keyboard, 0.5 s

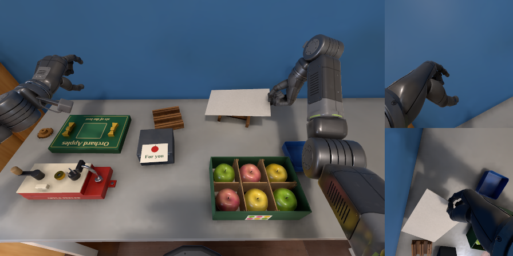R 271 430 527, -77 59 24, 56 81 -18, 0, tips 21 69 107, 21 77 126, 5 41 64, -9 38 59, -21 37 54. L -358 312 502, 8 62 78, -7 78 -62, 40, tips 15 -9 124, 15 -85 126, 6 -44 74, -10 -40 66, -21 -39 60. Base. Head 0 46. Camera 571, 0 75 66, 100 0 0

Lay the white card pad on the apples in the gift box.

R> a6 r5 s5 thumb -1 0 0 L> a6 r1 s6 l1 B -68 67 0.1
